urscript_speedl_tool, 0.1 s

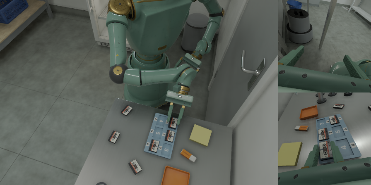R 141 779 433, -26 55 -79, -95 0 31, 32. L 258 945 855, -63 51 -59, -70 -4 71, 110. Camera 1610, -1 80 60, 100 1 0

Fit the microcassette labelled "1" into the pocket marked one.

speedl(in_tool([-0.024, 0.002, 0.007, 0.00, 0.00, 0.00]), a=5) # right
rq_move(192) # right
speedl(in_tool([0.000, 0.000, 0.000, 0.00, 0.00, 0.00]), a=5) # left
rq_move(0) # left
